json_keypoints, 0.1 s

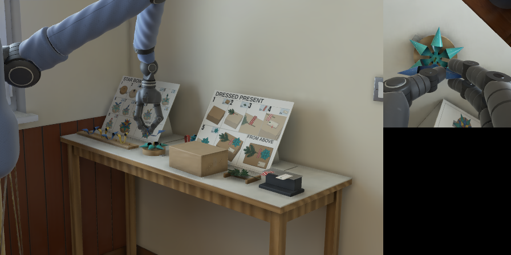R 299 -724 109, 1 2 -100, 38 92 2, 1, tips 0 -12 177, 15 10 178, -15 12 178. Base. Camera -2057 -442 645, 96 -19 -22, -20 -98 1
{"arm": {"points": [297.5, -726.8, 229.2, 295.3, -734.1, 109.0, 303.3, -714.7, 109.5], "thumb": [0.0, -12.4, 176.6], "index": [15.2, 10.3, 178.3], "middle": [-15.2, 12.0, 177.9]}, "base": [0.0, 0.0, 0.000]}

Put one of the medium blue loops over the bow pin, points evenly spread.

{"arm": {"points": [296.9, -728.9, 219.5, 294.4, -735.4, 99.3, 303.1, -717.5, 99.8], "thumb": [0.0, -10.5, 175.7], "index": [15.2, 8.9, 177.7], "middle": [-15.2, 11.1, 177.6]}, "base": [0.0, -0.1, 0.000]}
